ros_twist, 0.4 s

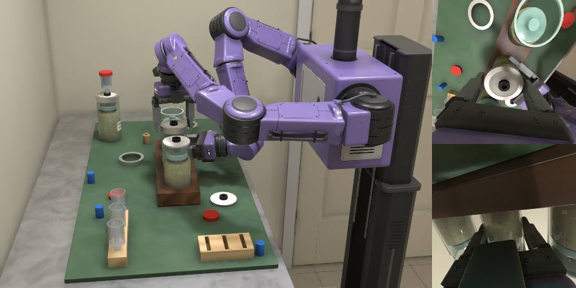R 498 -74 105, 96 -26 -10, 26 97 0, 73. L 496 -73 172, 0 0 -100, -97 -23 0, 83. Base. Camera 585 1337 735, -13 -91 -40, -99 14 1

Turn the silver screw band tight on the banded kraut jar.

right_twist: {linear: {x: 0.000, y: -0.001, z: 0.000}, angular: {x: 0.00, y: 0.00, z: 0.00}}
right_gripper: {position: 0.094}
left_twist: {linear: {x: 0.000, y: 0.000, z: 0.000}, angular: {x: 0.00, y: 0.00, z: 0.00}}
left_gripper: {position: 0.092}
cmd_vel: {linear: {x: 0.000, y: 0.000}, angular: {z: 0.000}}
